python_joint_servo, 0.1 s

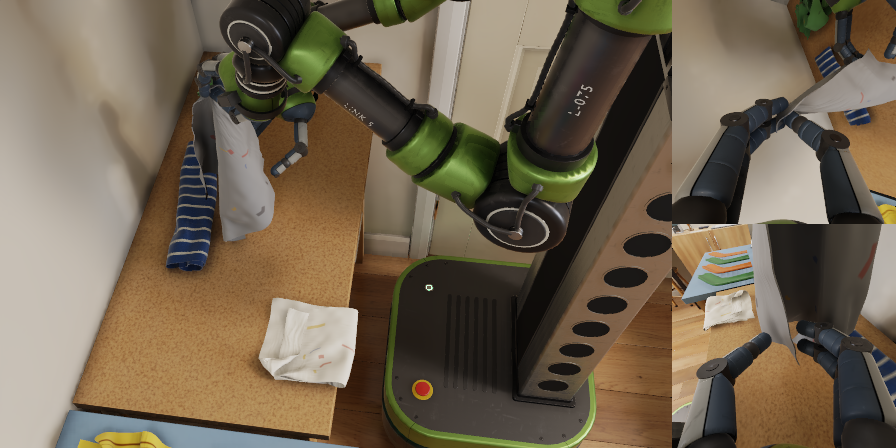R joints -2 10 58 64 -105 -15, 469 12 873, 24 89 -38, 96 -26 0, 27, tips 0 -23 146, 12 22 147, -12 22 147. L joints -13 -3 129 4 -113 -25, 500 66 1086, 63 -50 -60, -44 41 -80, 0, tips 0 4 145, 12 -4 148, -12 -4 147. Torso joints 744. Base. Camera 232 682 1697, 10 -56 -82, -99 -14 -3
right.servo_j([-0.037, 0.166, 1.015, 1.121, -1.836, -0.262])
right.gripper.move(0.027)
right.move_thumb(0.000, -0.023, 0.146)
right.move_index(0.012, 0.022, 0.147)
right.move_middle(-0.012, 0.022, 0.147)
left.servo_j([-0.232, -0.057, 2.245, 0.072, -1.965, -0.437])
left.gripper.move(0.000)
left.move_thumb(0.000, 0.004, 0.145)
left.move_index(0.012, -0.004, 0.148)
left.move_middle(-0.012, -0.004, 0.147)
torso.move(0.744)
base.move(0.000, 0.000, 0.000)

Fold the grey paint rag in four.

right.servo_j([-0.034, 0.228, 0.931, 1.079, -1.887, -0.312])
right.gripper.move(0.019)
right.move_thumb(0.000, -0.018, 0.146)
right.move_index(0.012, 0.017, 0.147)
right.move_middle(-0.012, 0.017, 0.147)
left.servo_j([-0.232, -0.057, 2.246, 0.071, -1.965, -0.438])
left.move_thumb(0.000, -0.018, 0.132)
left.move_index(0.012, 0.015, 0.137)
left.move_middle(-0.012, 0.014, 0.137)
